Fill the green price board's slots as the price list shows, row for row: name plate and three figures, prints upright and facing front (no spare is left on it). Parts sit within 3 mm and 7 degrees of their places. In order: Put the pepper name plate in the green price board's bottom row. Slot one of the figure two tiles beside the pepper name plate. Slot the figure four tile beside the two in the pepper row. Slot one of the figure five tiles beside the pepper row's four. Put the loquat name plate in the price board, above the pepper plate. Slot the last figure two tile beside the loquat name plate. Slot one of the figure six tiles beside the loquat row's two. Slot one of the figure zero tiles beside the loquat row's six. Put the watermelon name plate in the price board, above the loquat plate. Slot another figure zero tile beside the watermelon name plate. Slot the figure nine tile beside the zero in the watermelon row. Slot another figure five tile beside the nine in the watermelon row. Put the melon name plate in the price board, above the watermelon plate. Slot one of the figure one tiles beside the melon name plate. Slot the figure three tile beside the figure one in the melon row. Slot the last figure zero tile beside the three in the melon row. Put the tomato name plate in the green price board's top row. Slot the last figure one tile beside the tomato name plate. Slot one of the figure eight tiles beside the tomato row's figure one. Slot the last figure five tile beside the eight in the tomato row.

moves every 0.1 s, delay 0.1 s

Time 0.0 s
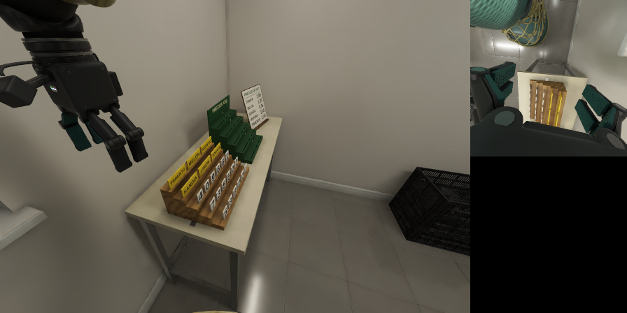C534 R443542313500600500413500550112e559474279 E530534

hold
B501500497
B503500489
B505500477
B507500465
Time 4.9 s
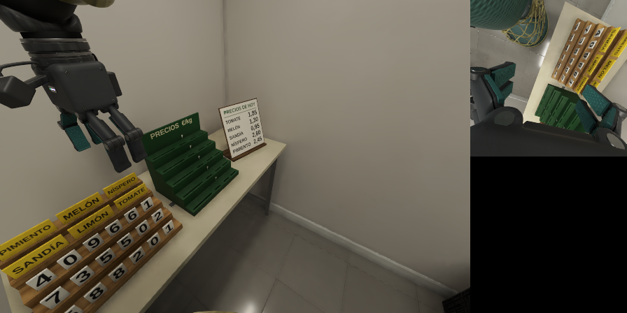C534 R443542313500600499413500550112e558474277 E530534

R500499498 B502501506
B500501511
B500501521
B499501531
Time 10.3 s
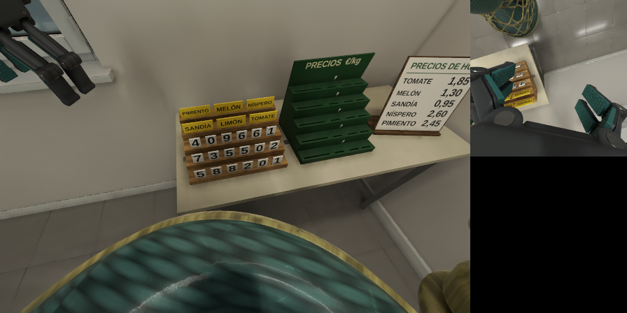C553 R424537315491599510407488535112e548467295 E518553

R491502537511502510500
R491501539511502511500
R490499541512502512500
R491498544513501512500
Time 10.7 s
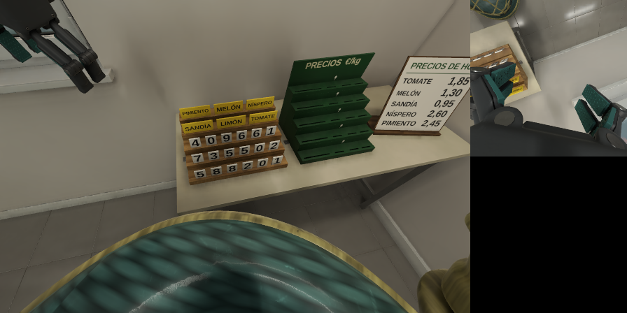C553 R420538330478594524411470535112e551469297 E518553

R491496544514500513500
R491494545514499514500e510505505
R491493543514498514500e511506507
R492492542515496514500
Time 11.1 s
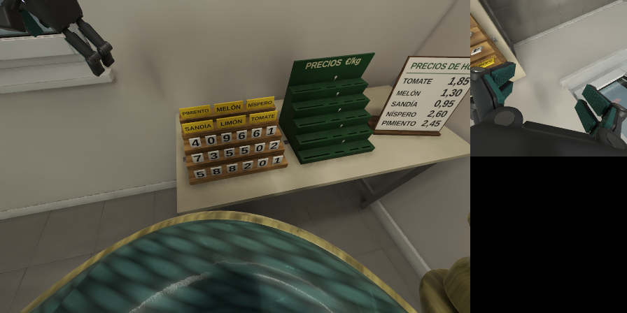C553 R415536349462583541419449528112e554470299 E518553

R493491540515494514500
R494490535515493513500
R496491532514491513500
R496493527513489512500e512506505
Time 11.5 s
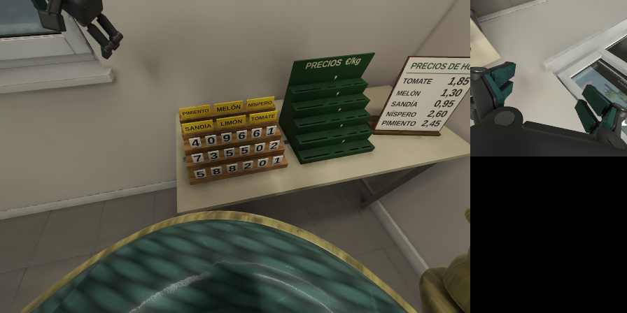C553 R412532368442561554431428506112e559474303 E518553

R498496521512487511500e512505505
R499497515512485509500e512505505
R500499508511483507500e512506506
R501503502510481505500e511508507
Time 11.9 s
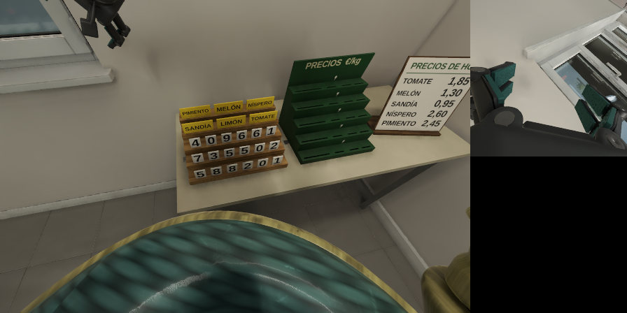C553 R411530376426544550442420483112e563475304 E518553

R500506496510479504500
R500507491510479502500e509510509
R500507487511478499500e505506506
R499507483511477497500e502505505
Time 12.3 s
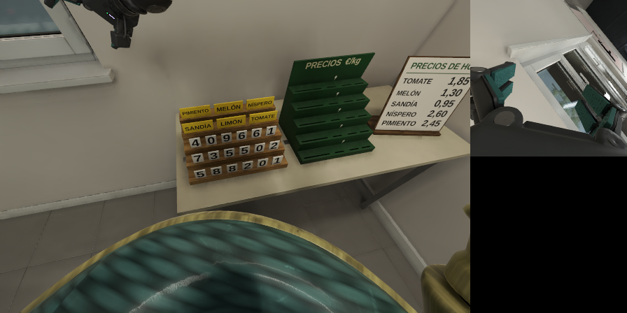C553 R411532375411533532455422456112e567479307 E518553

R499508481511478495500e501506505
R501509481512478494500e499506505
R502510481513478493500e498505505
R504512483513478492500e496504505
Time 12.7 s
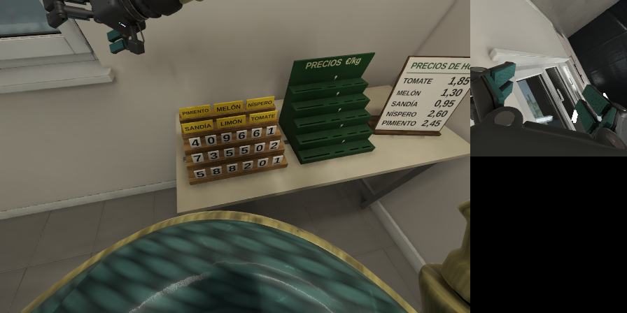C553 R411536367407536508469435431112e568481309 E518553

R507515485512479490500e495505505
R510518488512480488500e496505505
R514520491512482487500e496505505
R517521494511483487500e495504505
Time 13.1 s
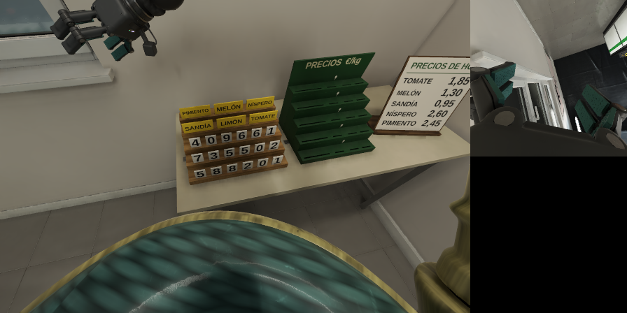C553 R414542360414549488486453413112e567483312 E518553

R519523498511484486500e495504505
R521522503510485485500e494504505
R524522505510486484500e494504504
R525520508510488484500e495503503
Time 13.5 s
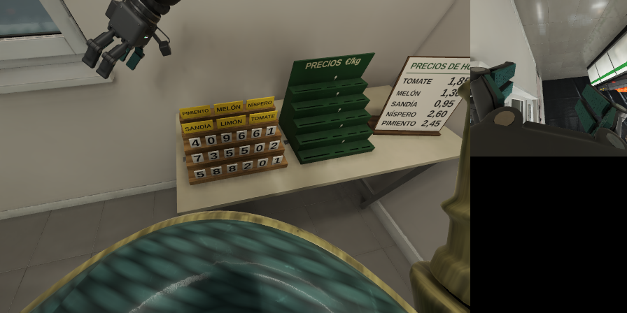C553 R423552359430568478500470405112e566486314 E518553

R526518511510490484500e495503503
R527516513509491484500e495503503
R527515515508492484500e495503503
R526513516508493485500e495502503
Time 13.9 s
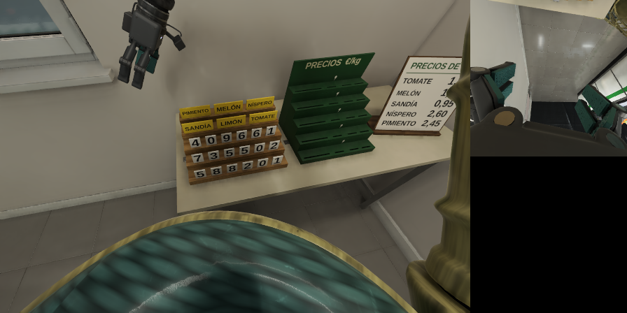C553 R434560364451585480510482402112e565487316 E518553

R525510516508494485500e495502502
R524508516508495486500e495502502
R523507516507496487500e495502502
R521505516506497488500e495501502
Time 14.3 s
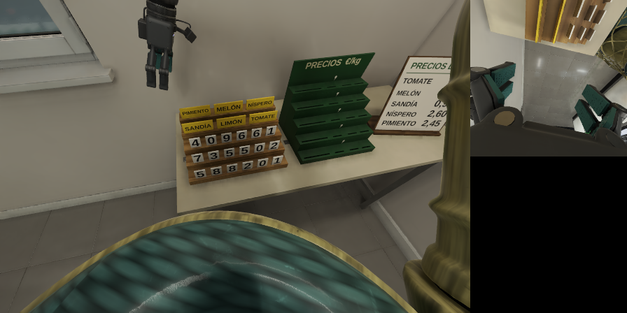C553 R446565371472595486517491402112e564489317 E518553

R519503515506498489500e495501501
R517501513506498490500e496501501
R515501511505498491500e497501501
R513500510504499492500e497500501
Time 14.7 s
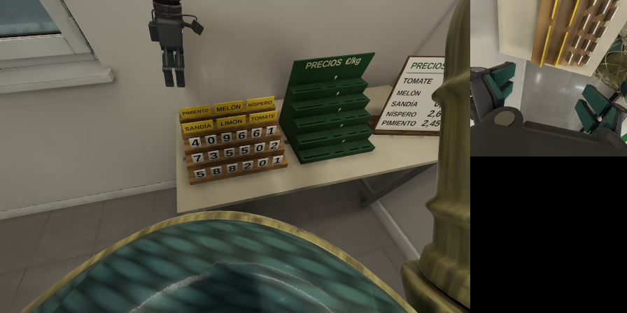C553 R455567377488599494519496402112e563490318 E518553

R511500509503499493500e497501501
R509499507503499495500e498501501
R506499505502500497500e499500500
R504499503501500498500e499500500
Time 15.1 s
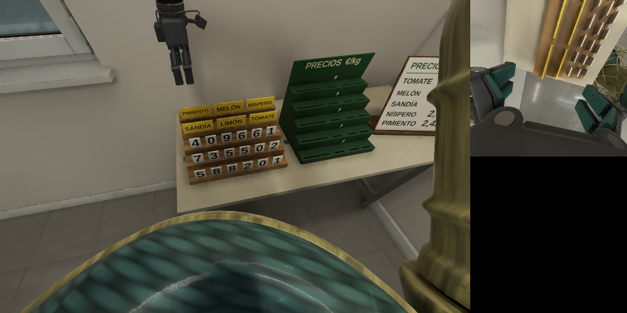C553 R460567381498600499521499402112e562491319 E518553

R502500501
hold
hold
hold
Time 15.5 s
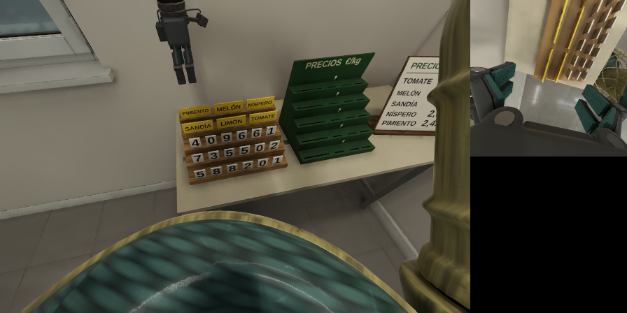C553 R461567382500600500521500402112e562491319 E518553

R499504500500500500460
R499509501500500500460
R500518501500500500460
R500527502500500500460
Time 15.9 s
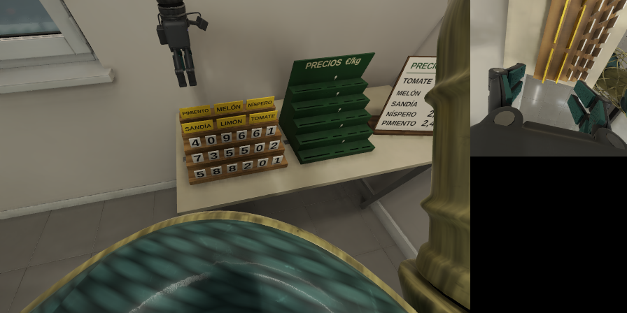C553 R461570382500600500521500402076e562491319 E518553

R499536502500500500460e499514511
R499542501500500500460e499517513
R500544500e499517512
R500540500
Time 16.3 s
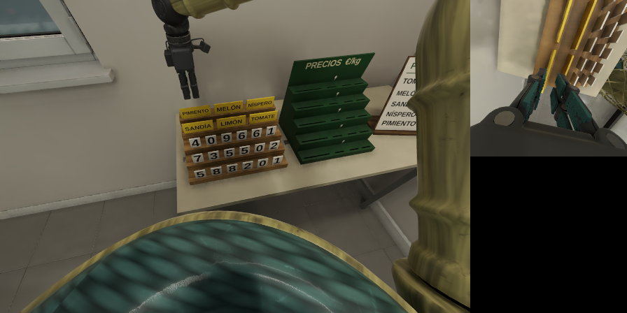C553 R461586383500600499521499402020e561497323 E518553

R500532499
R500525499
R500517500
R500511500
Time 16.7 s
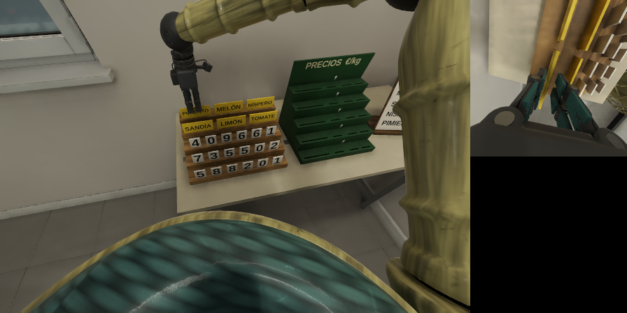C553 R461600383500600500521500402020e560502327 E518553

hold
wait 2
R500500500
R500500500500500500480
R500500501499500500500
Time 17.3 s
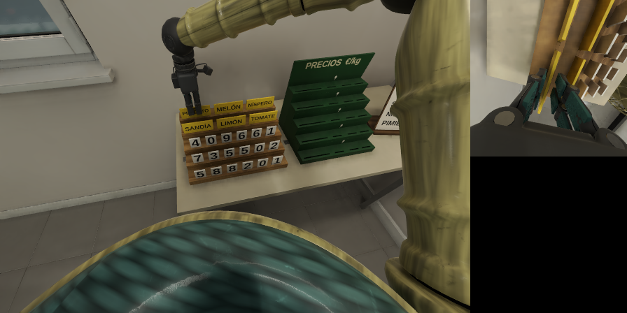C553 R461601383500600500521500402020e560502327 E518553

R499501502
hold
R500499501
R500494500
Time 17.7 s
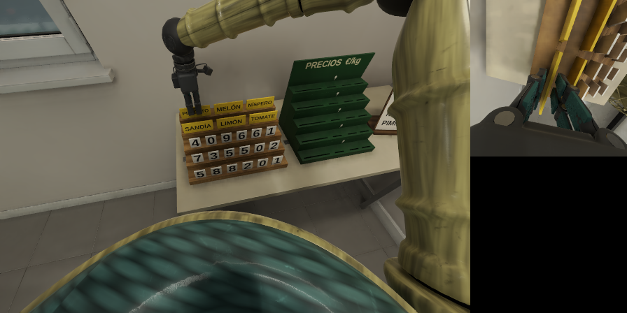C553 R461602383500600499521499402020e560503328 E518553

R500488500e503497498
R501478500e505494496
R502468499e506488492
R508460496e510482487
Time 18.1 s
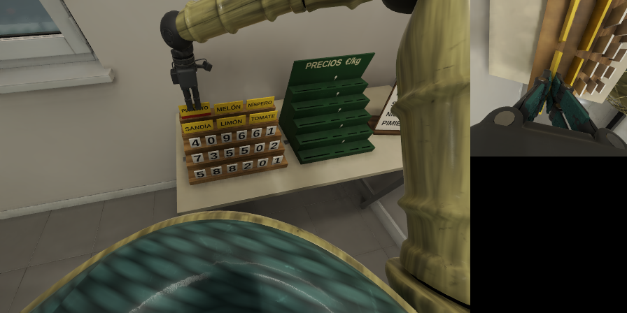C553 R461597384500600499521499402004e561502327 E518553

R516457492e518480484
R529468486e530482483
R540483483e540485483
R548499481e545490483
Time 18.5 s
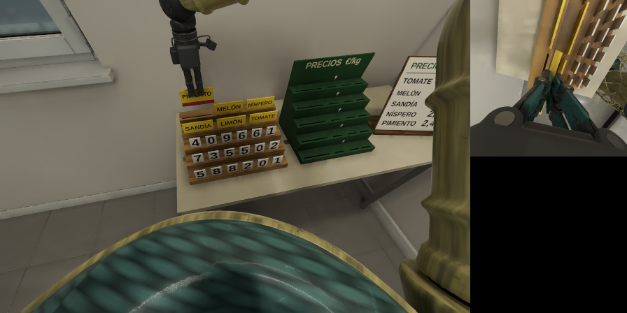C553 R468580380500600499521500402004e569494320 E518553

R551508482e546494484
R552514482e547498484
R552516483e546501484
R552517485e544503483
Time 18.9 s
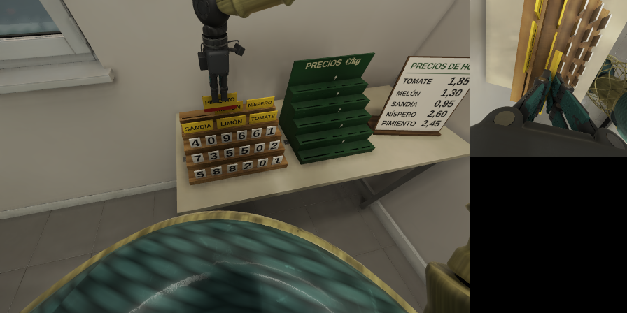C553 R489583372499600499521500402004e589491313 E518553

R552517486e543504482
R552516486e543505481
R552516487e542507480
R552516488e541508479
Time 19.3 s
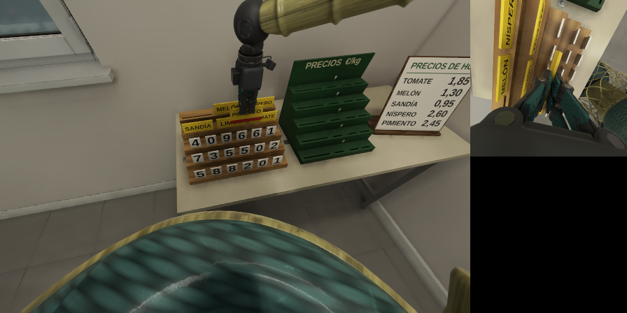C553 R511590366499600499521499402004e608492305 E518553

R552517488e540509478
R551517489e539510477
R551517490e538512476
R552517491e537513475
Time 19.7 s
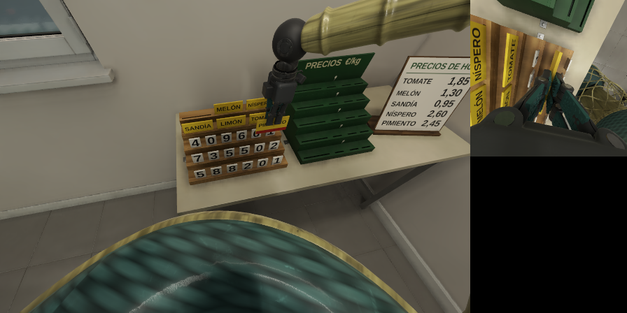C553 R534597361499600499521499402004e626496295 E518553

R553517492e536514474
R552517492e535515473
R552518494e533516473
R552519496e530517475
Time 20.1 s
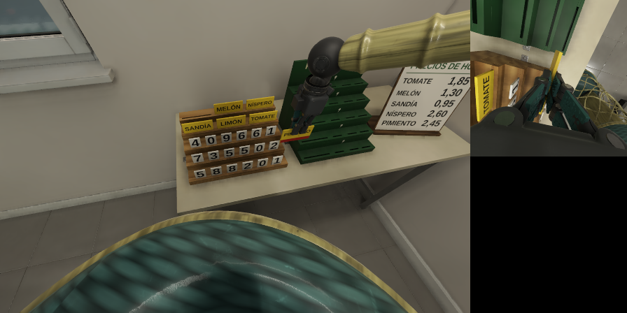C553 R557605358499600499521499402004e642503284 E518553

R549521498e527518478
R542524500e522518483
R533526501e516517490
R520526501
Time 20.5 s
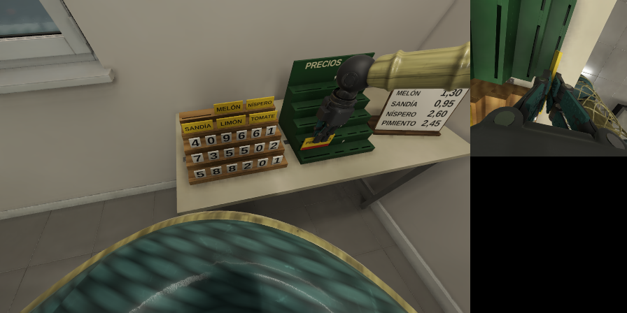C553 R578614356499600499521499402004e654511274 E518553

R510524501
R503517501
R500510500501500500500
R499504500
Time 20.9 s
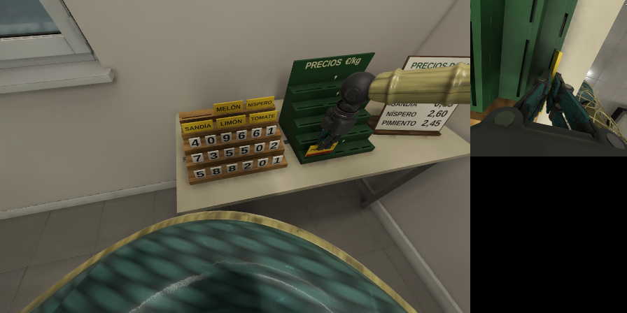C553 R584624357500600499521499402004e656516275 E518553

R500501500
hold
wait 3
R499499500
hold
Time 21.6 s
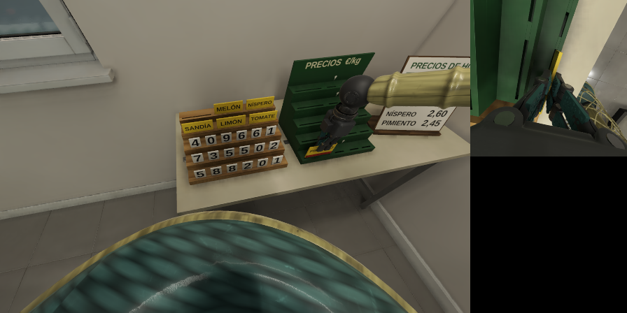C553 R584625357499600500521500402004e656516275 E518553

R499499500
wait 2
R500501501
R500503501499500500500
R500504501
R500504501
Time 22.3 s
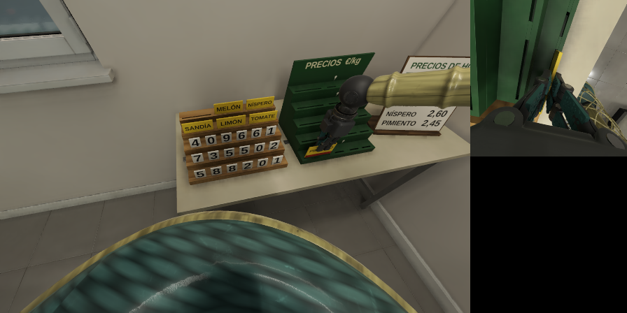C553 R584626357499600499521499402004e656516275 E518553

R499505500
R499507500e502506502
R500509500
R500510499
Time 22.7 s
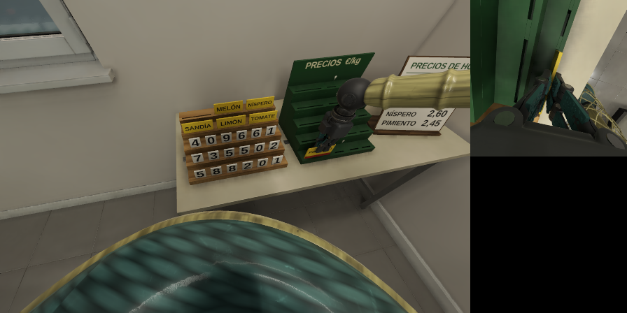C553 R584628357499600499521499402004e656518277 E518553

R499506499
hold
hold
R500500500500500500514
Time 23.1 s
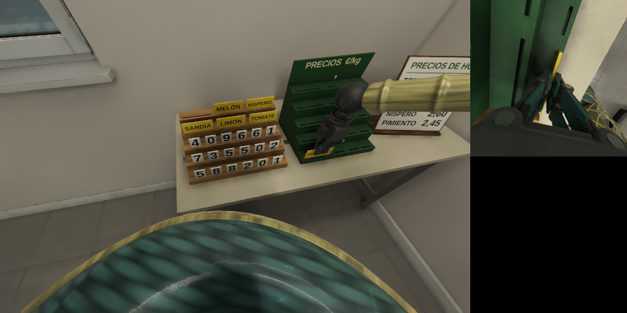C553 R584631357500600499521499402004e656519277 E518553

hold
hold
hold
R500499500
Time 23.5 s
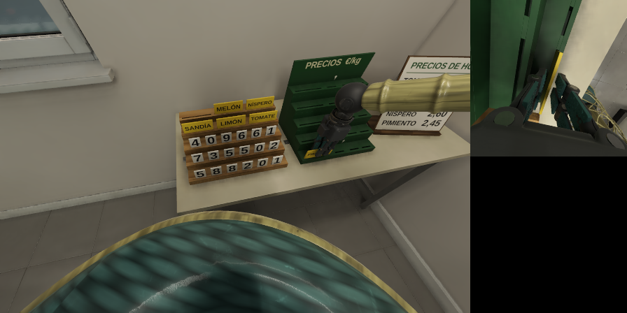C553 R584631357500600499521499402020e656519277 E518553

R500495500
R499490500
R498481500
R495473501e499490493
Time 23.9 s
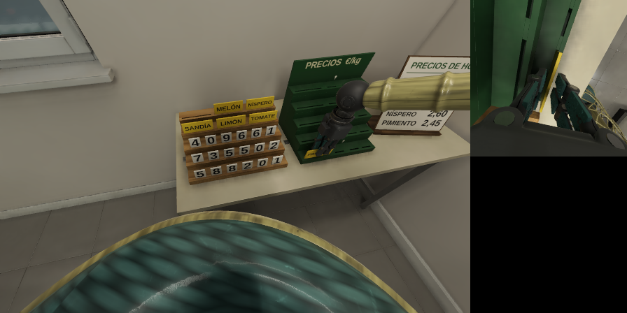C553 R584629357500600499521499402020e656518277 E518553

R484472502e494488500
R470476502e486485510
R457483503e478484521
R450488503e473485527
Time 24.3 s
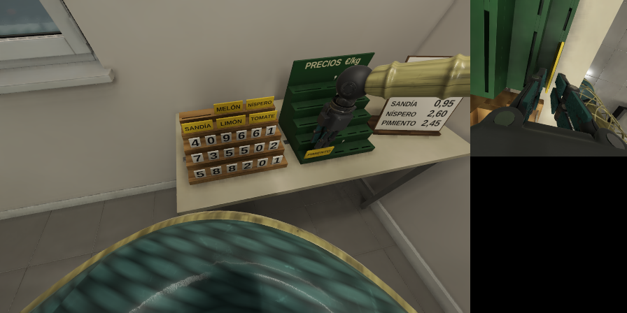C553 R577618358499600499521499402020e652513277 E518553

R447490503e470486529
R447491503e469487528
R449492504e469489527
R453495503e470491525
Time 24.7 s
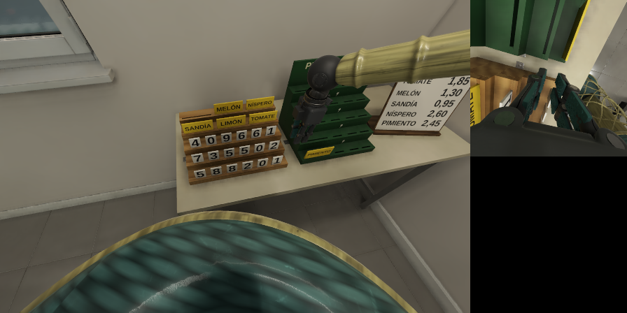C553 R555614359500600499521499402020e640506289 E518553

R461505503e474496523
R472514502e480502521
R485521501e489507516
R495523500501500501500e497510511
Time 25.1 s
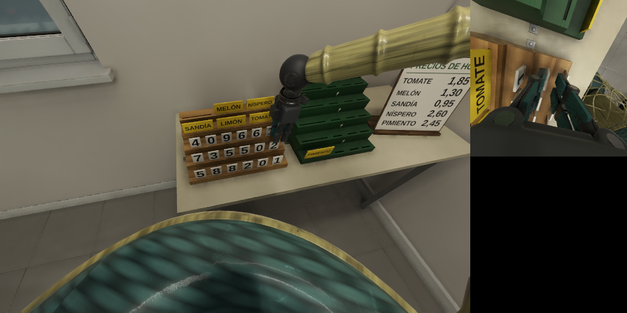C553 R538615360500600499521499402020e628504300 E518553

R499519499
R501512499
R500505500
hold
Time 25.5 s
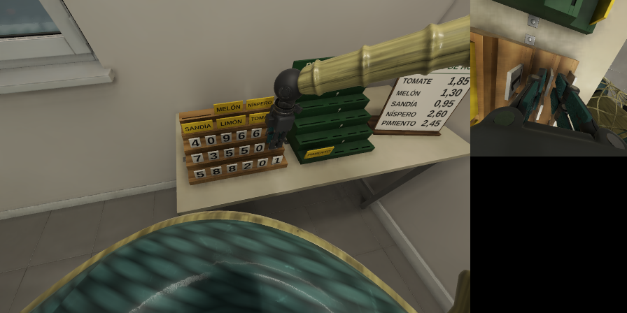C553 R537623360499600499521499402020e627507303 E518553

hold
hold
R500500500500500500480
hold
hold
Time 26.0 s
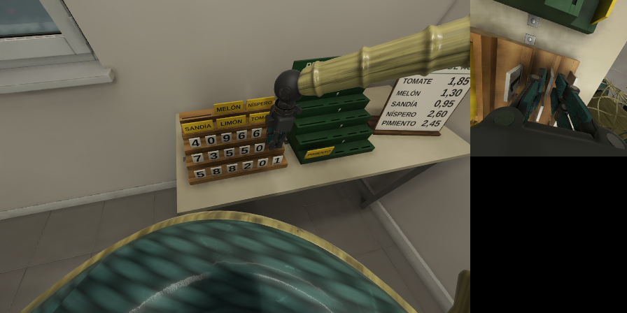C553 R537624360499600499521500402016e627508304 E518553

hold
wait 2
R500497500
R500493500
R501486500
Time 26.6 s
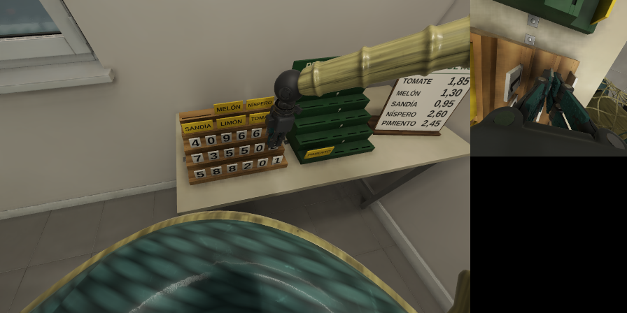C553 R537623360499600499521500402004e627507303 E518553

R504477500
R515475501e513494483
R530479501e523499477
R543486501e530503472
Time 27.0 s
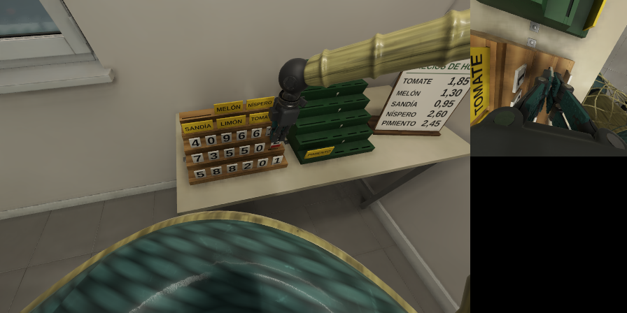C553 R540615360499600500521500402004e630504298 E518553

R551491501e532506470
R552494502e531508470
R553495502e530509469
R553496502e527510470
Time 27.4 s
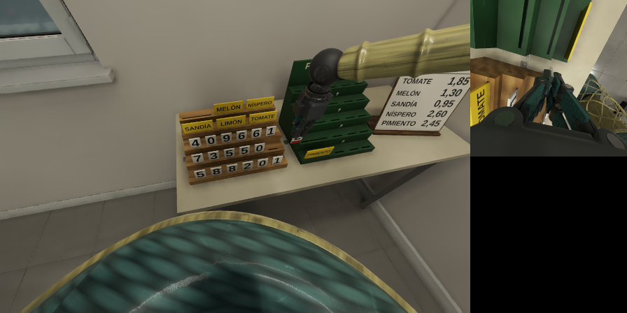C553 R563610361499600500521500402004e646508282 E518553

R554496501e526511470
R554496502e524511471
R553496502e521511473
R551501501e519512476
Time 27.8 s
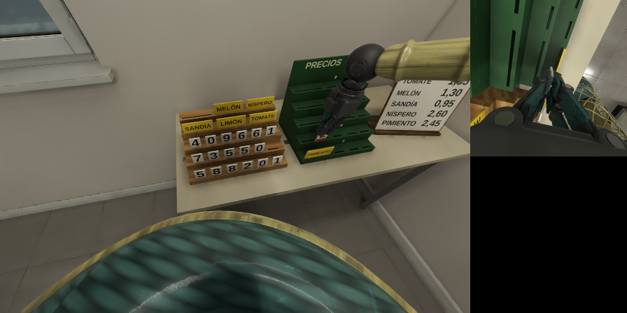C553 R584608362499600500521500402004e655512272 E518553

R550508502e517514479
R541518502e514516487
R528528501e510516495
R515531501e505513503
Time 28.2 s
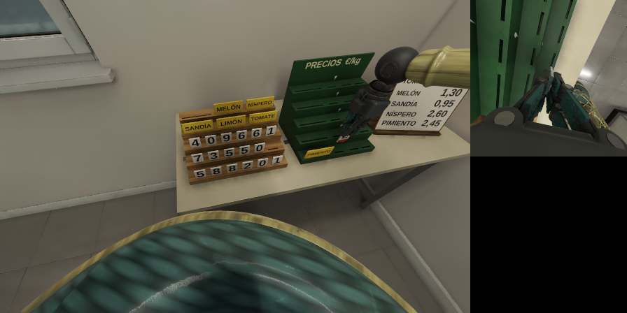C553 R605612362498600499521500402004e663518263 E518553

R506528500e502511506
R501520500500500500500e501508505
R500513500e501506504
R500507500
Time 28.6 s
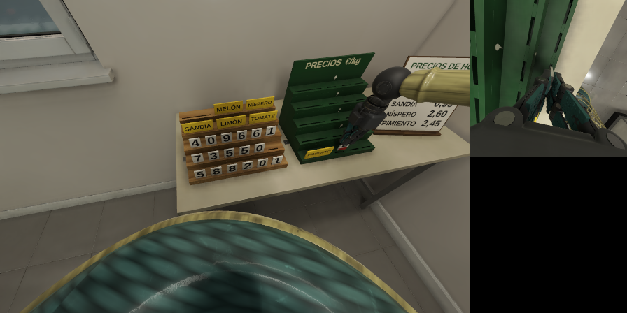C553 R609624362499600499521499402004e664523264 E518553

hold
hold
R499499500
hold
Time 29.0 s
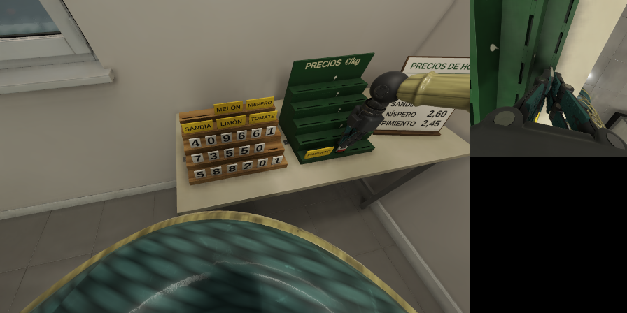C553 R609626362499600499521499402004e665524265 E518553

R499500500
R500502501499500499500
R500504501
R499506500
R499509499
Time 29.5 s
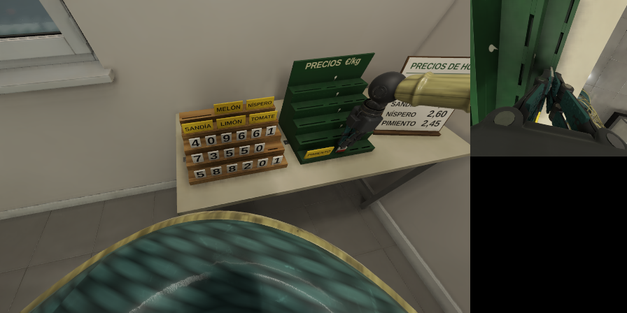C553 R609627363500600498521498402004e664524266 E518553

R500511500
R500510500
hold
R499500500
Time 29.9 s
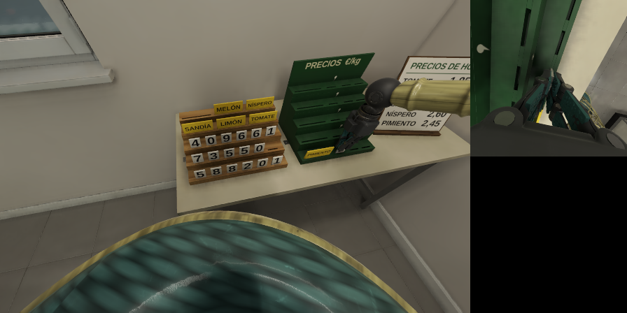C553 R609631363500600498521498402004e664525267 E518553

R499500500
hold
R499500500500500500514
hold
hold
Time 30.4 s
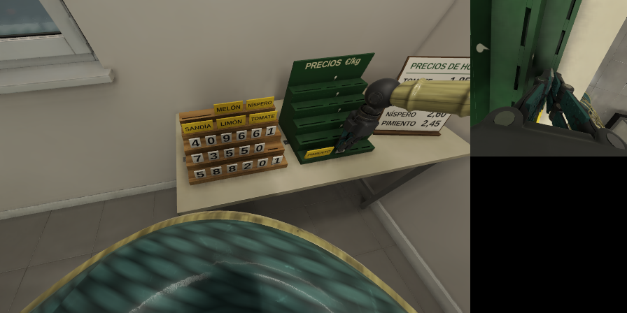C553 R609631363500600498521498402009e664525267 E518553

R500499500
R500496500
R500492500
R499484500e500496495
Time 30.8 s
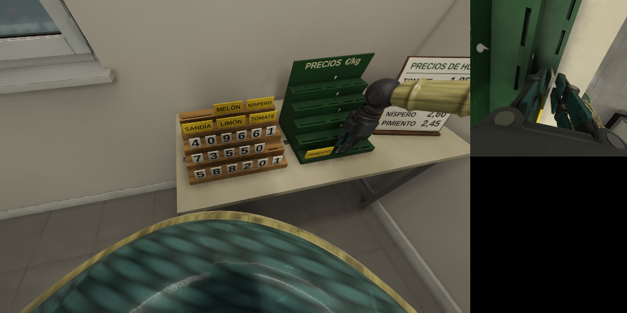C553 R609631363499600498521498402020e664525267 E518553

R498474500e499492493
R489469500e496487496
R475469499e491484503
R460475499e486483512
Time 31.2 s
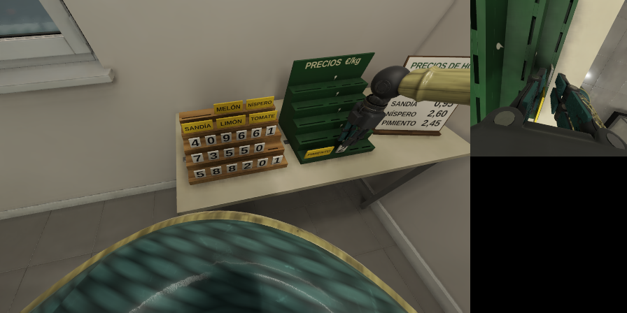C553 R606619363499600499521499402020e662519266 E518553

R450484498e482483520
R446490498e479484525
R444494498e477485527
R444495498e475486527
